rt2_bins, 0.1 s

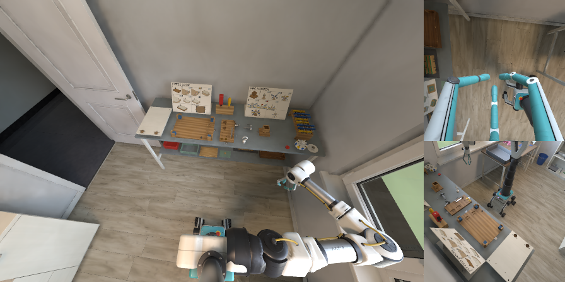R 403 -499 925, 0 1 -100, -88 47 0, 26, tips 0 -19 200, 16 10 200, -17 10 200. Base. Camera 50 -8 1955, 57 4 -82, 6 -100 -1

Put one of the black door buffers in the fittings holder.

0 128 128 118 128 128 128 218 128 128 128 128 128 128 128 128 128 128 128 128
